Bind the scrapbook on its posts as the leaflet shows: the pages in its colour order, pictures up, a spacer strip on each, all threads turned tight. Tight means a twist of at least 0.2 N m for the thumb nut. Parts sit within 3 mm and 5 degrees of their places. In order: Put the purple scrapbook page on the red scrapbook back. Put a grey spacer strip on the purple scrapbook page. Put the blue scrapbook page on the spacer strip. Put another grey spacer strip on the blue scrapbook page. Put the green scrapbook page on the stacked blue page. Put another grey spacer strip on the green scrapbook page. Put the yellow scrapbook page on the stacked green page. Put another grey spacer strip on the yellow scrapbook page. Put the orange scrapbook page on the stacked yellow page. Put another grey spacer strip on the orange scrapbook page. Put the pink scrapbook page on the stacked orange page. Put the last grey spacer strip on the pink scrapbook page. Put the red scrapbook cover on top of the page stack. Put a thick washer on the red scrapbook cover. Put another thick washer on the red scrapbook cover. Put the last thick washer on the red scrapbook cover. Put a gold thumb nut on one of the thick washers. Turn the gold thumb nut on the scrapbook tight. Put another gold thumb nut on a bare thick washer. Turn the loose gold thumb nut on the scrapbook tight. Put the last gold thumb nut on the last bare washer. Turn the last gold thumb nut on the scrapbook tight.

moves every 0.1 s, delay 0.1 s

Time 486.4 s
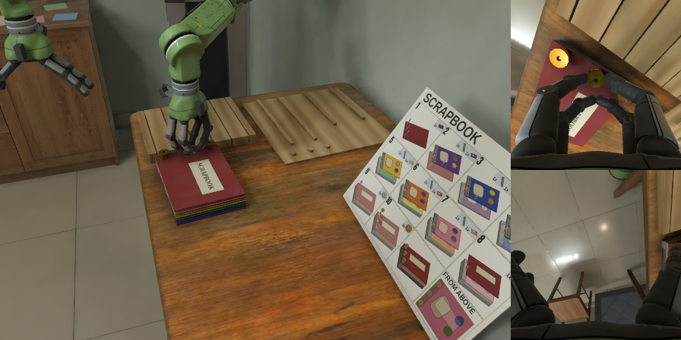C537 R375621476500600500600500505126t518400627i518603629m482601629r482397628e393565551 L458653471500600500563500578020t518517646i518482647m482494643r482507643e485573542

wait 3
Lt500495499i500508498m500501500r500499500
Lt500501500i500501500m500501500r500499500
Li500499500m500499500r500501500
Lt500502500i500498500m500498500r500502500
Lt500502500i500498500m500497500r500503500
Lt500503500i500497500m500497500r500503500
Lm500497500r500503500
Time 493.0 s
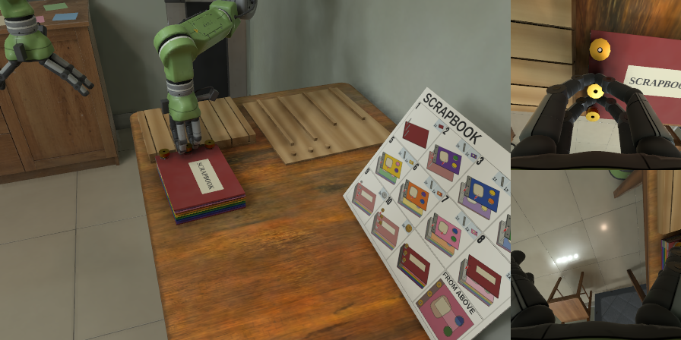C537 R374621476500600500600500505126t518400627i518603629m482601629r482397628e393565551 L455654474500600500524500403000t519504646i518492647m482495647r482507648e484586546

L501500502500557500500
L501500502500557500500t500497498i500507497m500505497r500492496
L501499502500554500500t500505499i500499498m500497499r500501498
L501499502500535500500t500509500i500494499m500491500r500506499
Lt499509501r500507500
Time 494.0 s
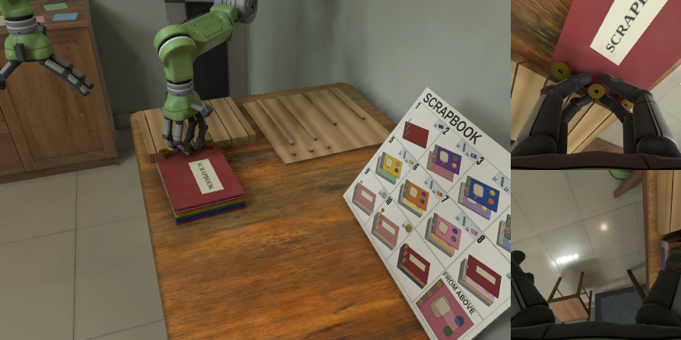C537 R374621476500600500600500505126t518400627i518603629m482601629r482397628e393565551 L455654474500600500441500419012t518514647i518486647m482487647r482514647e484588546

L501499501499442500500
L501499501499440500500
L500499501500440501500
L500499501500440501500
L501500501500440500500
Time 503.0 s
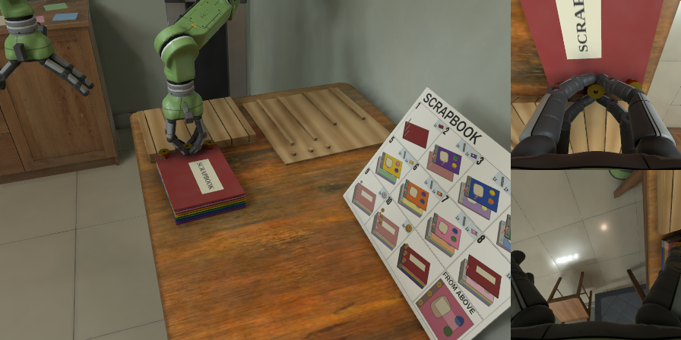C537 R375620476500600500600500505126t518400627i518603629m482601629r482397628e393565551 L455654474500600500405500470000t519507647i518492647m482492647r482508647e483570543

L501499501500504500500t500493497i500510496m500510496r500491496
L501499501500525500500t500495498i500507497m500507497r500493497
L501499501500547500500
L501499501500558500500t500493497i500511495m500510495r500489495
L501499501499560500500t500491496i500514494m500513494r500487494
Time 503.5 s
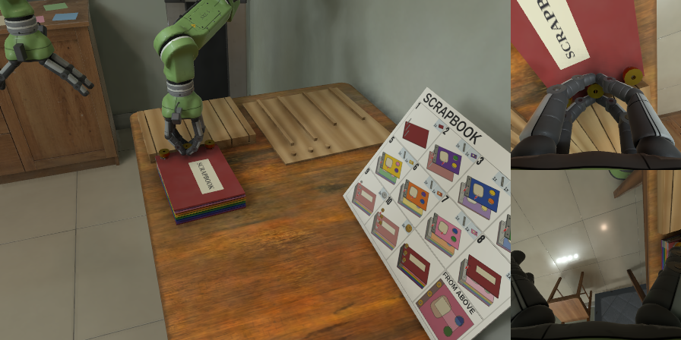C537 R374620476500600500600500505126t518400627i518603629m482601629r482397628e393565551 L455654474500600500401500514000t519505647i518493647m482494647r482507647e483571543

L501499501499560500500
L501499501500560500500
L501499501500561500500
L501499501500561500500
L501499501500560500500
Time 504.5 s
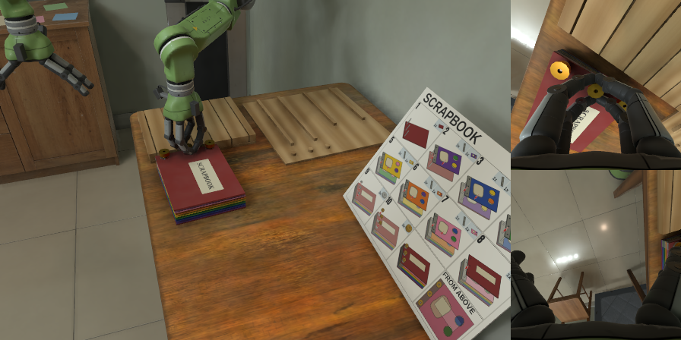C537 R374620476500600500600500505126t518400627i518603629m482601629r482397628e393565551 L455654474500600500569500572000t519504647i518493647m482495646r482506647e484579545

L501499501500561500500
L501499501500561500500
L501499501500560500500
L501499501500560500500
L501499501500561500500
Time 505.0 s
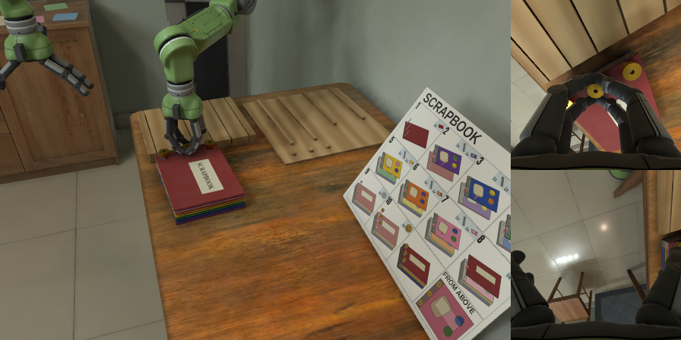C537 R374621476500600500600500505126t518400627i518603629m482601629r482397628e393565551 L455654474500600500596500472000t519504647i518493647m482495646r482506647e484582545

L501499501499561500500
L501499501499560500500m500511495
L501499501500560500500
L501499501500560500500
L501499501500561500500i500513494
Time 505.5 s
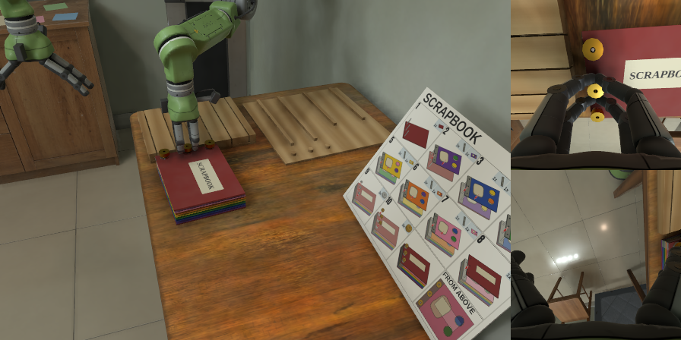C537 R374620476500600500600500505126t518400627i518603629m482601629r482397628e393565551 L455654474500600500518500402000t519504647i518493647m482495646r482506647e484585546

L501499501500560500500t500496498i500508496m500506497r500492496
L501498501500556500500t500504499i500500498m500498499r500501498
L501498501500536500500t500509500i500494499m500492500r500507500
L501499501500514501500i500493500m500492500r500507500
Lt500506501m500492501
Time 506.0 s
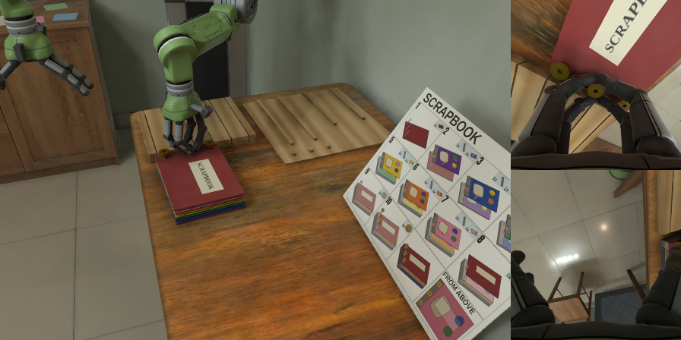C537 R374621476500600500600500505126t518400627i518603629m482601629r482397628e393565551 L455654474500600500437500423004t519510646i518491646m482492646r482510646e484588546

Lm500495500
L501499501500495500500t500501500m500498500
L500499501500475500500
L500500501500453499500
L501500501500442499500
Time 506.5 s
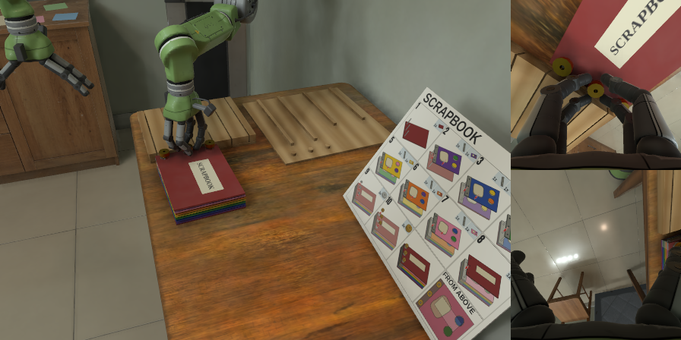C537 R375621476500600500600500505126t518400627i518603629m482601629r482397628e393565551 L455654474500600500456500410012t519514647i518486647m482486646r482514647e484588546

L501499501500440500500
L501499501500440500500
L501499501500440500500
L500499501500440500500
L500500501500440500500
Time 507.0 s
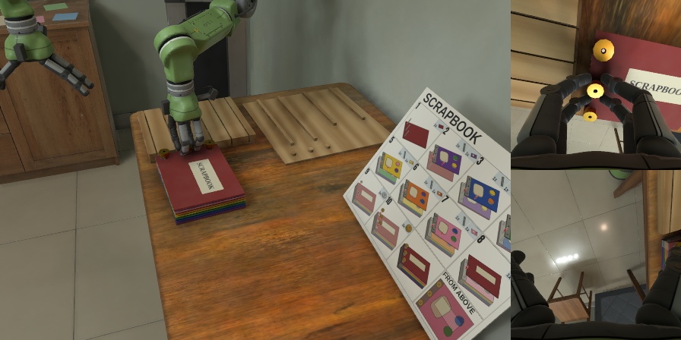C537 R375620476500600500600500505126t518400627i518603629m482601629r482397628e393565551 L455654474500600500559500419012t519514647i518486647m482486646r482514647e484584545

L501500501500440500500
L501499501500439500500
L501499501500440500500
L500499501500440500500
L501499501500440500500
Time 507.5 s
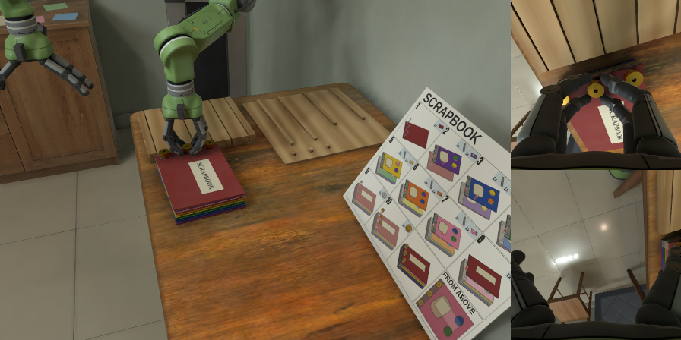C537 R375620476500600500600500505126t518400627i518603629m482601629r482397628e393565551 L455655474500600500599500516012t519514647i518486647m482486646r482514647e484580545

L501499501499439500500
L501500501500440500500
L500500501500440500500
L501499501500440500500
L501499502500439500500
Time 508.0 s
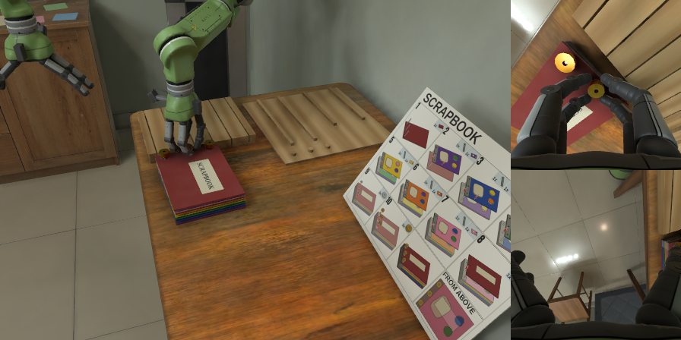C537 R375620476500600500600500505126t518400627i518603629m482601629r482397628e393565551 L455655474500600500531500595012t519514647i518486647m482486646r482514647e483576544

L501499501500440500500
L500499501499440500500
L501499501499440500500
L501499501500440500500
L501499501500440500500
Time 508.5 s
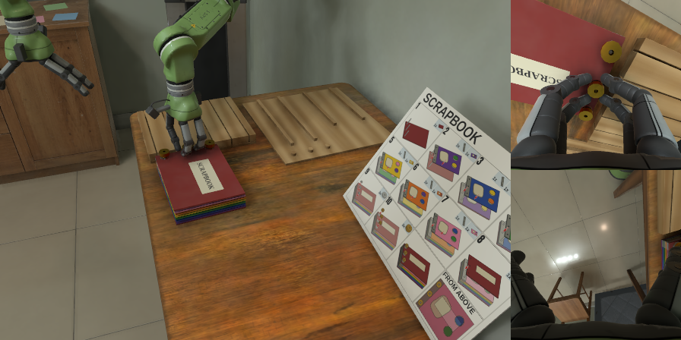C537 R374620476500600500600500505126t518400627i518603629m482601629r482397628e393565551 L455654474500600500429500571012t519514647i518486647m482486646r482514647e483571544

L500499501499440500500t500497500i500503500m500502500r500497500
L500500501499440500500t500495500i500505500m500504500r500495500
L501500501500443500500t500495500i500505500r500495500
L501499501500463500500t500495500i500505500m500504500r500495500
Lt500495500i500505500m500504500r500495500
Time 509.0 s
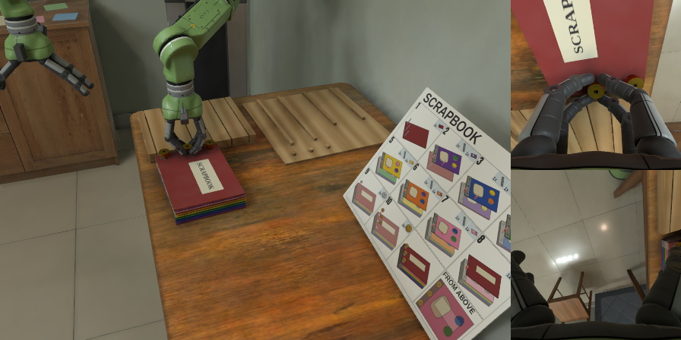C537 R374620476500600500600500505126t518400627i518603629m482601629r482397628e393565551 L455655474501600500404501471002t519509647i518491647m482489646r482509647e483570543

Lt500495500i500505500m500504500r500495500
Lm500504500
L501500501500504500500m500505500r500499499
L501500501500524500500t500496498i500507497m500504498r500494497
L501499501500547500500t500495497i500509496m500505497r500492496
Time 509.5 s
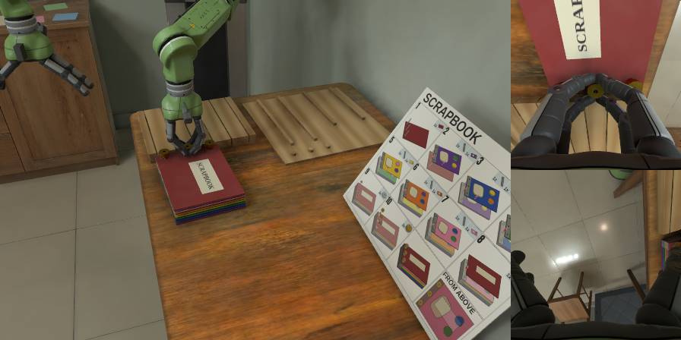C537 R374620476500600500600500505126t518400627i518603629m482601629r482397628e393565551 L455655474501600500401501483000t519506647i518493648m482494647r482507647e483571543

L501499501500558500500i500508496r500492497
L501499501500560500500t500495497i500509495m500505497r500491496
L501499501500560500500t500494497i500510495m500506497r500491496
L501499501500560500500t500493497i500511495m500507497r500490495
L501499501500560500500t500492497i500512495m500508497r500489495
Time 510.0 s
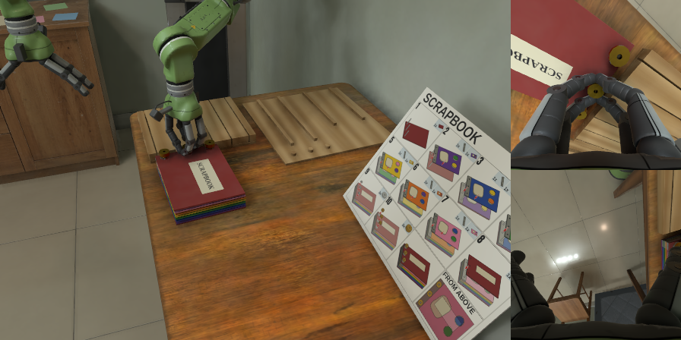C537 R374620476500600500600500505126t518400627i518603629m482601629r482397628e393565551 L455655474501600499438501579000t519505646i518493647m482494646r482506647e483574544

L501499501501561500500t500492496i500513494m500509496r500487494
L501499501501561500500
L501499501500561500500i500514494
L501499501500561501500
L501499501500560500500
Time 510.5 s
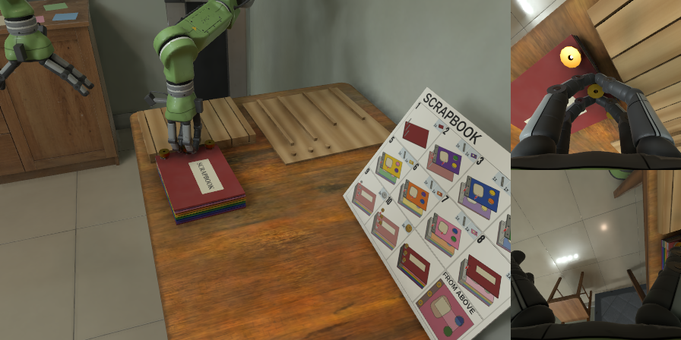C537 R374621476500600500600500505126t518400627i518603629m482601629r482397628e393565551 L455655474500600500533500595000t519504646i518493647m482494646r482505646e484577545

L501499501500560500500
L500499501500560500500
L501499501500560500500
L501499501500560500500
L501499501500561500500
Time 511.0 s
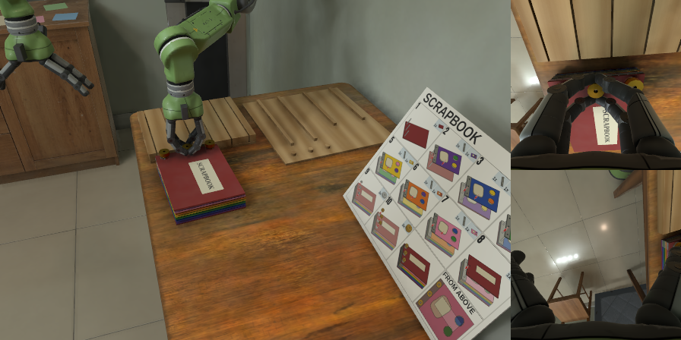C537 R375621476500600500600500505126t518400627i518603629m482601629r482397628e393565551 L455655474500600500600500504000t519504646i518493647m482494646r482505646e484582545

L501499501500561500500
L501499501500561500500
L501499501500560500500
L501499501500561500500
L501499502499560500500
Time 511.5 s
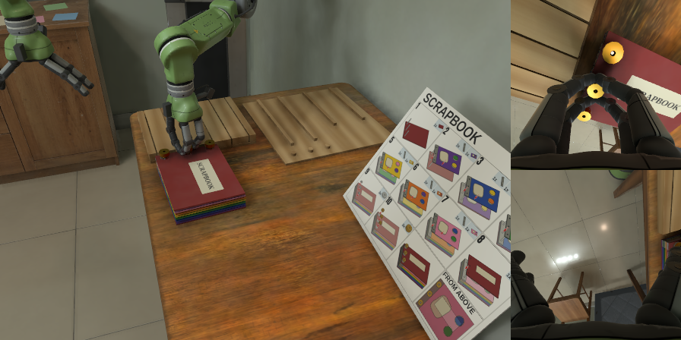C537 R374621476500600500600500505126t518400627i518603629m482601629r482397628e393565551 L455655474500600500558500418000t519504646i518493647m482494646r482505646e484584545

L501500501499560500500
L501499501500561500500r500488495
L501499501500561500500t499496498i500509496m500505498r500493497
L501500501500556500500t499504500i500500498m500498500r500502499
L501499501500536500500t499509500i500494499m500493501r500508500
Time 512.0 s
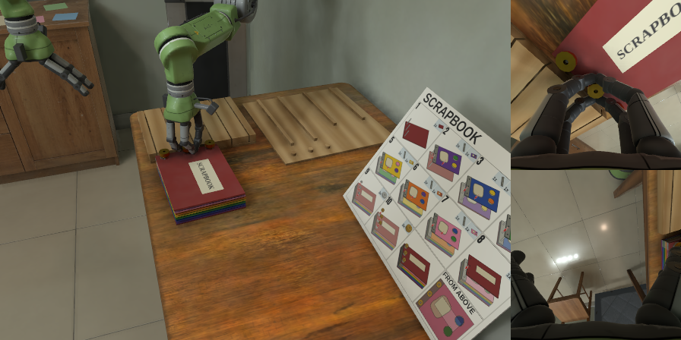C537 R374621476500600500600500505126t518400627i518603629m482601629r482397628e393565551 L455655474500600500454500411000t519505646i518493647m482494646r482506647e484587546

L501499501500514500500i500493500m500492501r500508500
Lt500507501
hold
L500500501500496500500t500501500m500499500
L500500501500476500500
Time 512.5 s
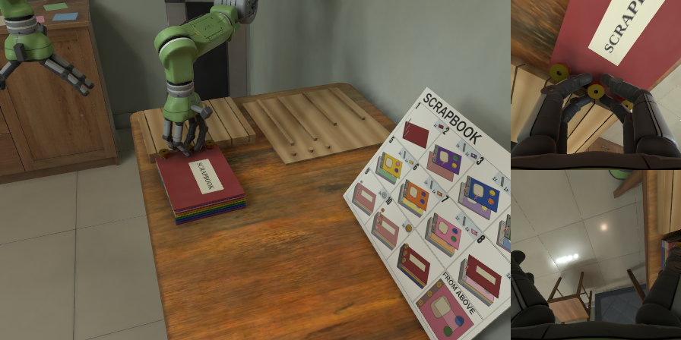C537 R375620476500600500600500505126t518400627i518603629m482601629r482397628e393565551 L455655474500600500436500423012t518514647i518487647m482486647r482514647e484588546

L501499501499454500500
L501499501499442500500
L501499502500439501500
L501499501500439501500
L501500501500440500500
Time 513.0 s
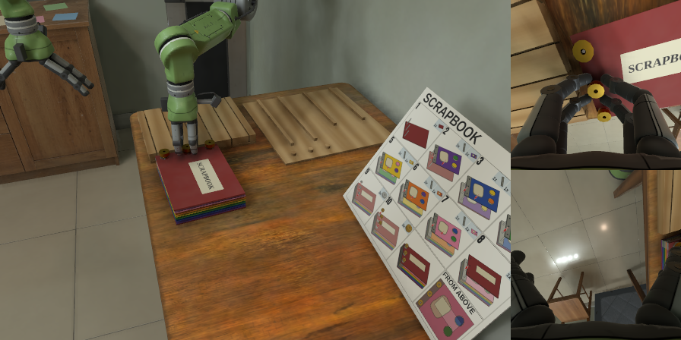C537 R375620476500600500600500505126t518400627i518603629m482601629r482397628e393565551 L455655474499600500519500402012t518514646i518486647m482486647r482514647e484586546

L500499501500439500500
L500499501500440500500
L501499501500440500500
L501499501501440501500
L501499501500439501500
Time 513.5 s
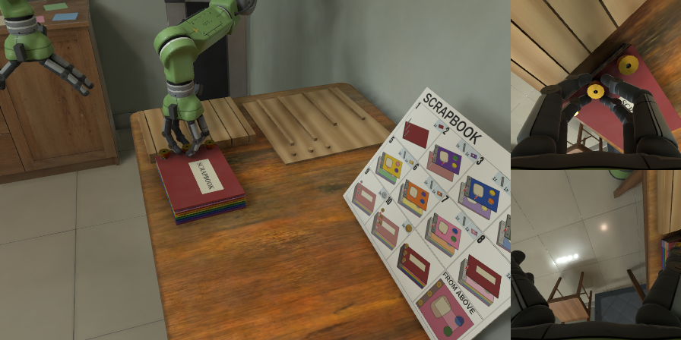C537 R374621476500600500600500505126t518400627i518603629m482601629r482397628e393565551 L455655474500600500596500472012t518514646i518486647m482486647r482514647e484582546

L501499501500440500500
L501499501500440500500
L500499501500440500500
L501500501500439501500
L500499501500440501500
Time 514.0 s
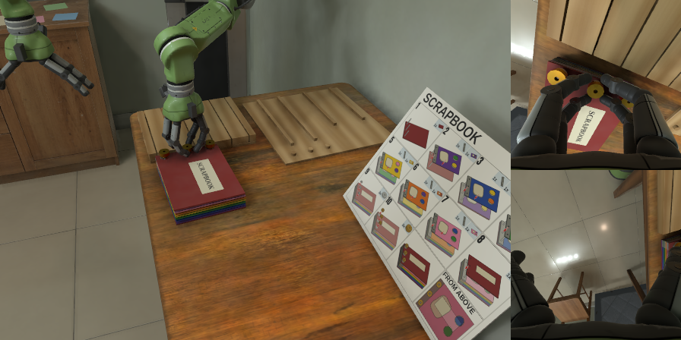C537 R375620476500600500600500505126t518400627i518603629m482601629r482397628e393565551 L455655474500600500568500573012t518514646i518486647m482486647r482514647e484578545

L501499501500440500500
L501499501500440500500
L501499501500440500500
L501499501500440501500
L500499501500439501500
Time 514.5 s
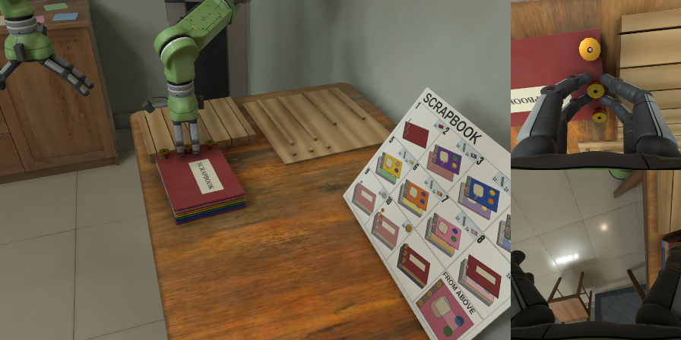C537 R375620476500600500600500505126t518400627i518603629m482601629r482397628e393565551 L455655474500600500466500594012t518514646i518486647m482486647r482514647e483574544

L501500501500440500500
L501499501500440500500
L501499501500440500500t500498500i500503500m500503500r500497500
L501499501500439500500t500496500i500506500m500505500r500495500
L500500501500443500500t500496500m500505500
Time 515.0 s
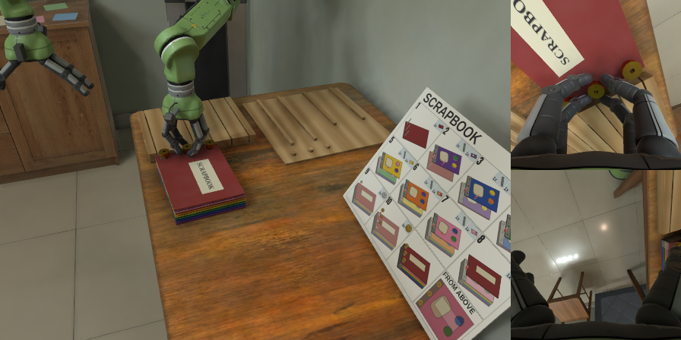C537 R374620476500600500600500505126t518400627i518603629m482601629r482397628e393565551 L455655474500600500401500513010t518513646i518487647m482487647r482513647e483570543

L500499501500464501500t500496500i500506500m500505500r500495500
Lt500496500i500506500m500505500r500495500
L501499501500498500500t500496500m500505500r500495500
Lt500496500r500496500
Lt500498499i500505497m500504498r500496498
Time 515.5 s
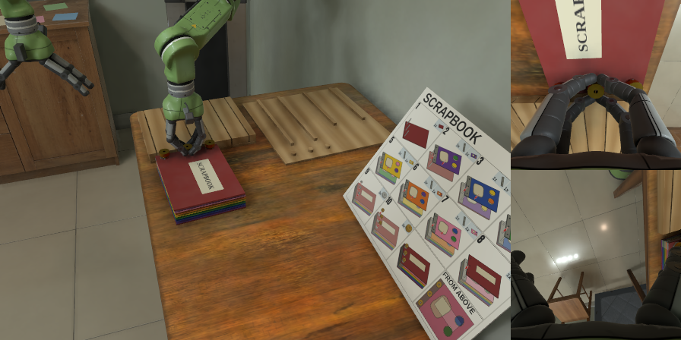C537 R375620476500600500600500505126t518400627i518603629m482601629r482397628e393565551 L455655474500600500405499470000t518508647i518494648m482493647r482507647e483570543

L501500501500504500500t500495497i500510494m500509495r500491495
L501500501500524500500t500494496i500512493m500511494r500489494
L501499501500547500500t500495498i500511496m500509496r500491496
L501498501499558500500i500510496r500491496
L501499501499560500500t500494498i500511496m500510496r500490496
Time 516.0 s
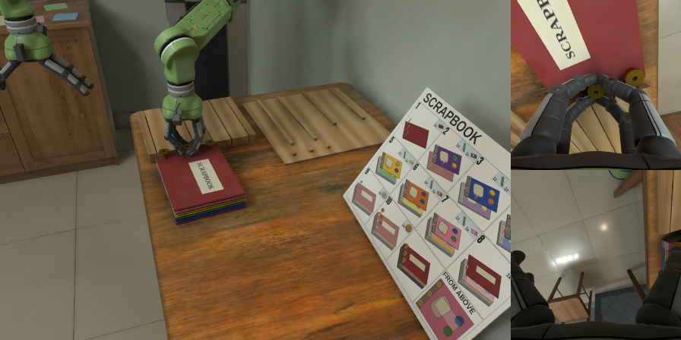C537 R374621476500600500600500505126t518400627i518603629m482601629r482397628e393565551 L455655474500600500403500525000t518507646i518495647m482495646r482507646e483572544

L500499501500560500500t500493497i500513494m500511495r500488495
L500499501500560500500
L501499501500561500500m500511495
L501499501500560500500t500493497
L501499501500561500500
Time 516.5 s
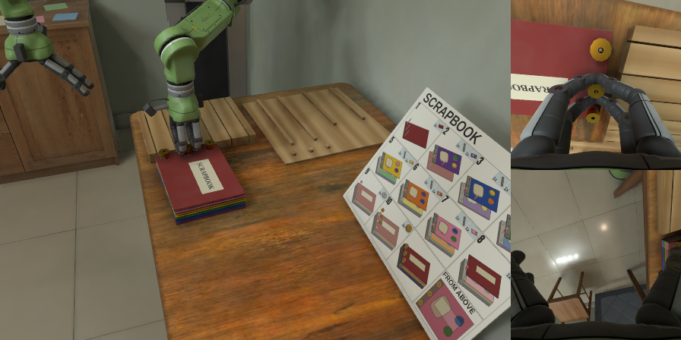C537 R375621476500600500600500505126t518400627i518603629m482601629r482397628e393565551 L455655474500600500478500597000t518507646i518495647m482495646r482506647e484576544

L501499502500561500500
L501499502500560500500
L501499501500560500500
L501499501500560500500
L501499501500561500500
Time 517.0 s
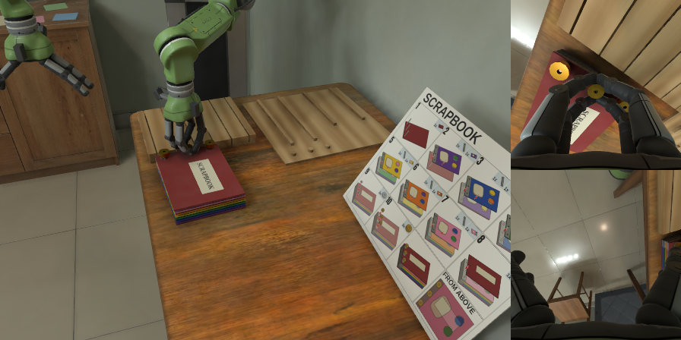C537 R374621476500600500600500505126t518400627i518603629m482601629r482397628e393565551 L455655474500600500569500572000t518507646i518495647m482495646r482506647e484579545

L501499501500561500500
L501499501500561500500
L501499501500560500500
L501499501500560500500
L501499501500560500500
